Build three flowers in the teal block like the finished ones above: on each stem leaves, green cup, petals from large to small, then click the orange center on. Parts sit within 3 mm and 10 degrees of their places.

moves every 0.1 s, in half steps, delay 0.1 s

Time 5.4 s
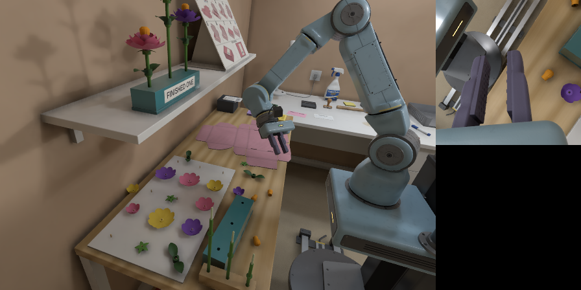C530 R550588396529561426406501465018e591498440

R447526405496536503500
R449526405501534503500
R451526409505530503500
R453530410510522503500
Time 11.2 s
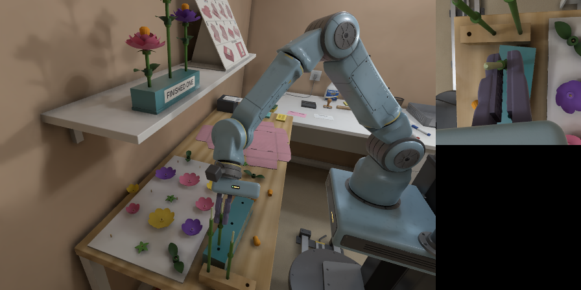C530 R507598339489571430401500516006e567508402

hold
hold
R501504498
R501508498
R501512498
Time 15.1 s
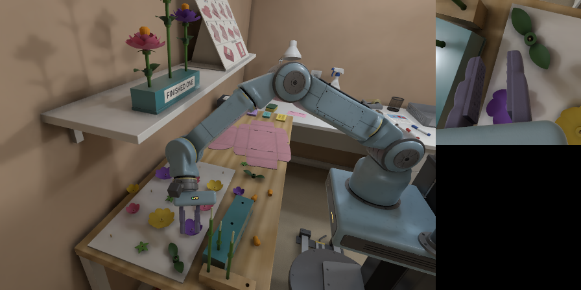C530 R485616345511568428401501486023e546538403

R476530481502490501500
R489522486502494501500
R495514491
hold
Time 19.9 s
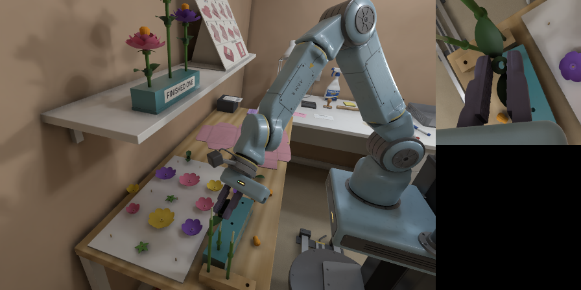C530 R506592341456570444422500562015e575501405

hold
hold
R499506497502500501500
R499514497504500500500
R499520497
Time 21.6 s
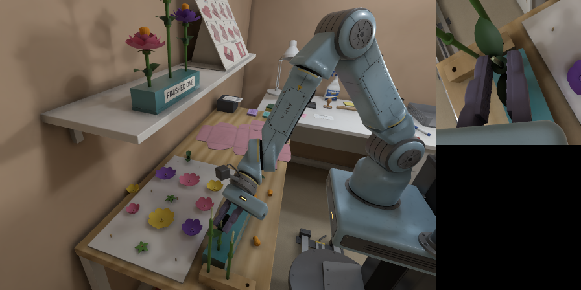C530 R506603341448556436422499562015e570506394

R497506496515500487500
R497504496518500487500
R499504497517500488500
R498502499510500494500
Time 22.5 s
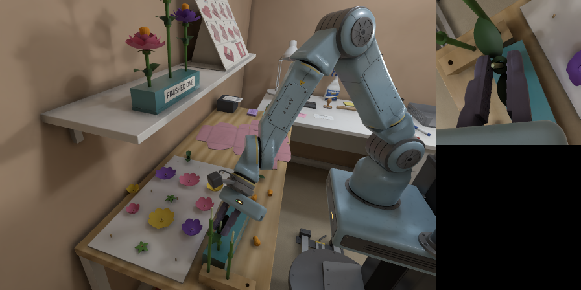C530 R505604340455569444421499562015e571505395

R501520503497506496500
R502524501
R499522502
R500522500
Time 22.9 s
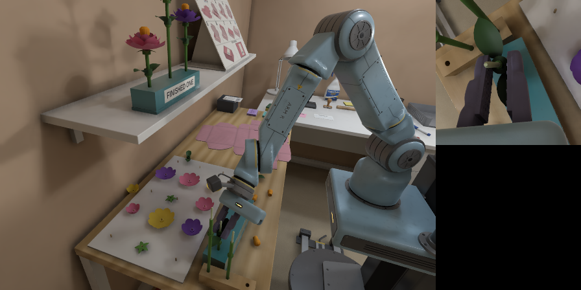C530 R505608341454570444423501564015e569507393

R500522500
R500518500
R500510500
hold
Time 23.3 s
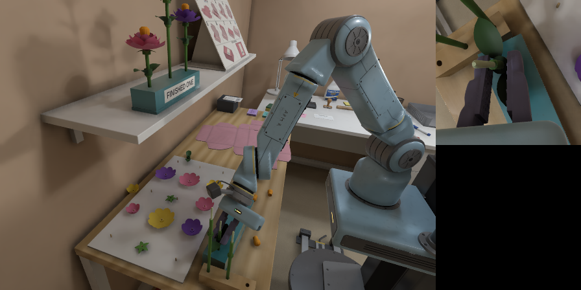C530 R505612341454570444423501564015e567509391

hold
R500500500500500500509
hold
hold
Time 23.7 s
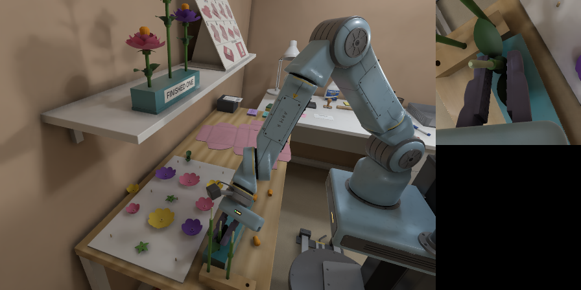C530 R505613341454569444423501564019e567509391

hold
hold
R501496507
R503488513
R509480518
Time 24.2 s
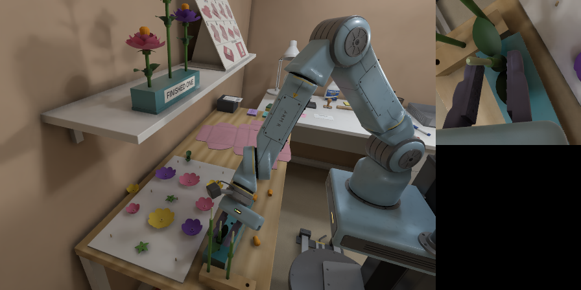C530 R506612342454570445423501564024e567509391

R515472523
R510466534500504500500
R501462543503508499520
R481464556504516496500
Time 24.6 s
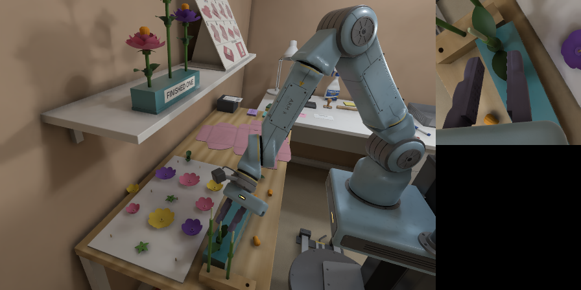C530 R508606348453570446424500566024e572504396

R463468566506524492500
R455476565506524492500e501498561
R457484555506522492500e490512575
R463490544505518494500e484524586
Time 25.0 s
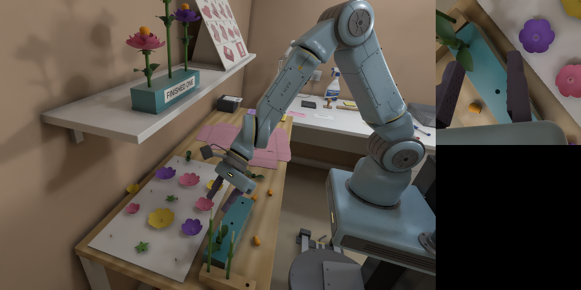C530 R500600361449575457436501577044e575501406

R468492538504516497500e482530587
R469494545503520495500e485528571
R464498554504524493500
R465508561504530493500
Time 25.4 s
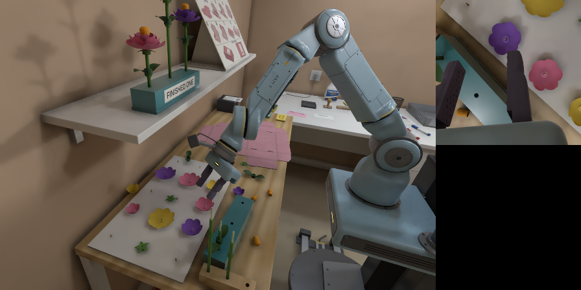C530 R493598371447578467448501585044e571507424

R468520565503534495500
R470524561502534496500
R467530562502536496500
R466540555501536498500
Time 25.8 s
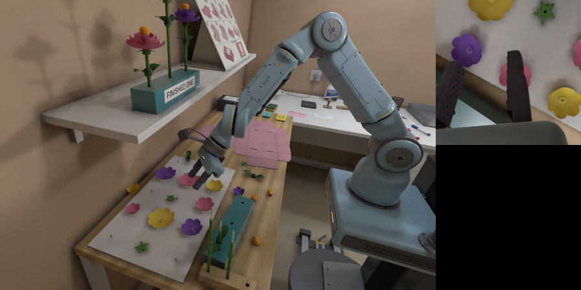C530 R486602385444581482471501596044e569508423

R466548546501534498500
R465556539501532498500
R465560530501530498500
R471556514501522498500
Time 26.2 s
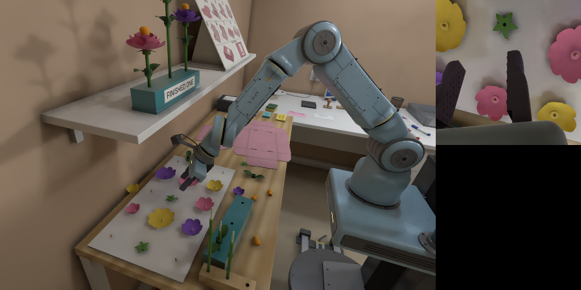C530 R478614395443582497496501600044e563513413

R477546506500512500500
R483534503500506500500
R489522499
R495510502
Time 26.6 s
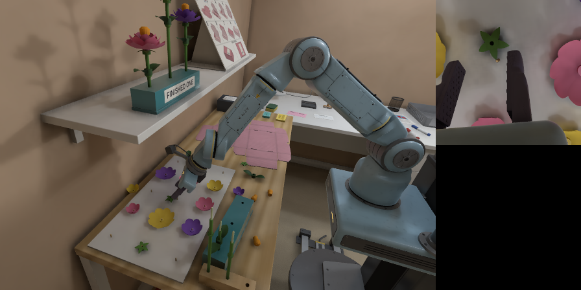C530 R473623396443582502505501600044e556521407

hold
hold
R497508501
R493518501
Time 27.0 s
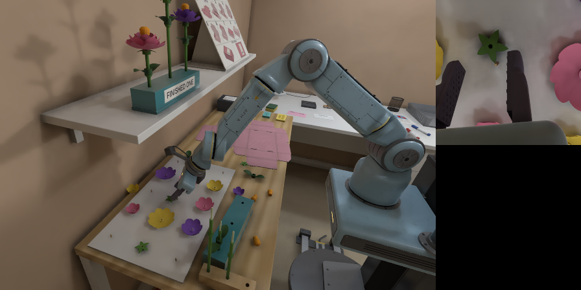C530 R473624396443582502505501600044e555522407

R489524499
R489522499
R489518499
R492514498
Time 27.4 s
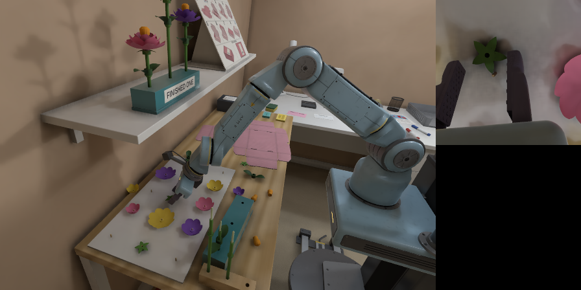C530 R471629397443582502505501600044e553526407

R496508496
R497506496
R499502497
hold
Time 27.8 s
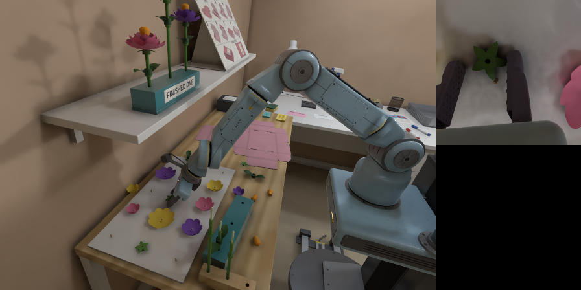C530 R470630396443582502505501600044e551528406

hold
R500500500500500500488
R500500500
hold
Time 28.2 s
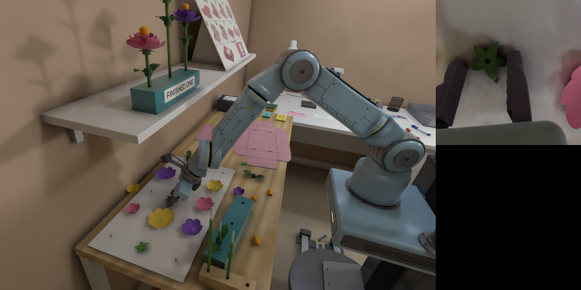C530 R470630396443582502505501600038e551528406

hold
hold
R500500500500500500495
R500492500
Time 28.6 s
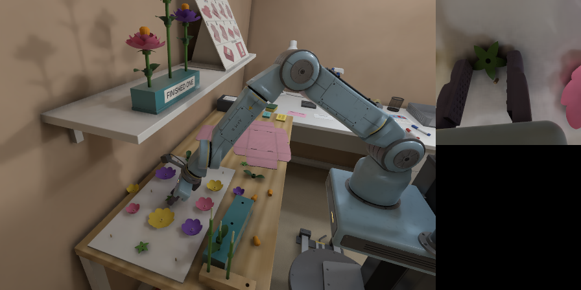C530 R470630396443582502505501600036e551528406

R500476500
R500474500
hold
R500498500
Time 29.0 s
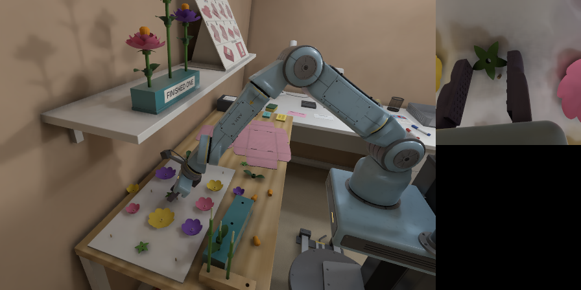C530 R470627396443582502505501600036e553526407

hold
hold
R502492496
R504484491499496502500
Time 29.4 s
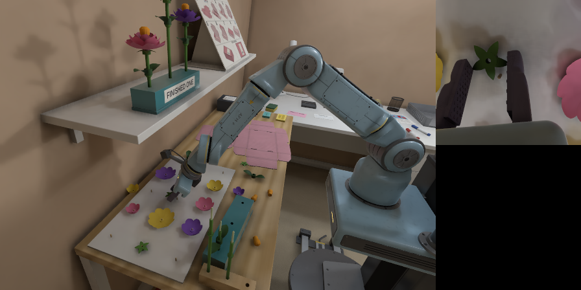C530 R470626396443582502505501600036e553525407

R511480478501488503500
R518478464502480501500
R522478455500472500500e514480516
R523478453499466502500
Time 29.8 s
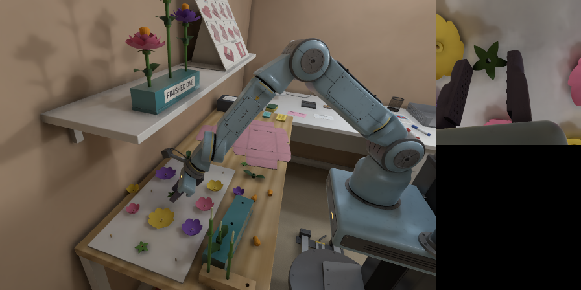C530 R473621390442581496494500600036e556522405

R522480455498464504500
R523480453498466504500
R518482464499472502500e514482480
R517480466499474502500e516478459
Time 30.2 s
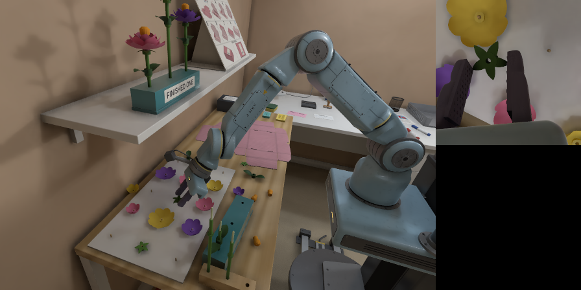C530 R477617380443580480468501595036e558518410

R517474461499472502500e518478460
R519468462499468502500
R522462455500464500500
R523456453500464500500
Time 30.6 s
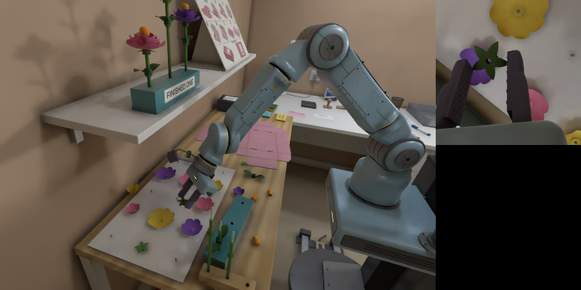C530 R482611371448579467447501585036e562513402

R526450452500464500500
R530442448500464500500
R538440441501464498500
R545442435504464497500
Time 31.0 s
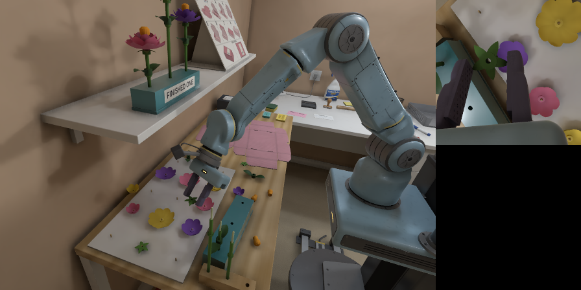C530 R488599360459579455426500567036e568507396

R552454436504466497500
R554470440503468499500
R547490450503474499500
R539502461501482498500
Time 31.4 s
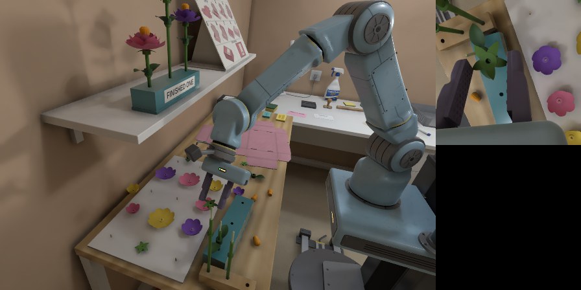C530 R499590347472581448412500547036e576501391

R523510476501490498500
R510512489500496500500
R504510497
hold
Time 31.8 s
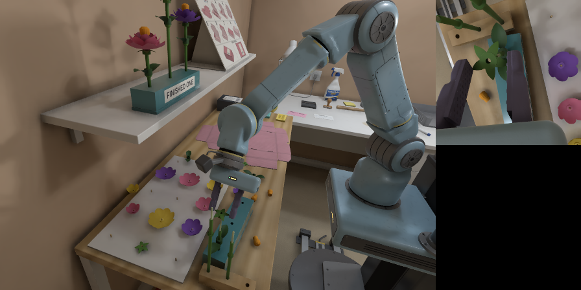C530 R504592342476581447409500541036e577501389

hold
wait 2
R501508498501500498500
R499514497501498498500
R499514497
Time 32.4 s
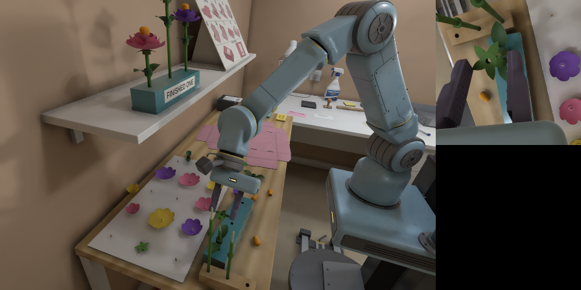C530 R504594342477582447409501541036e576501389

R500512500
R502512501
R499512502
R499518502
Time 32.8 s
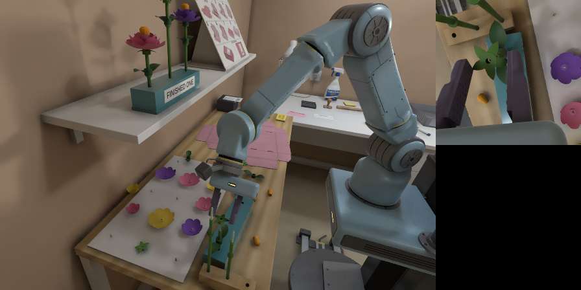C530 R504596342477582447408501540036e574503390

R500524500
R500528500501500498500
R500526500
R500518500
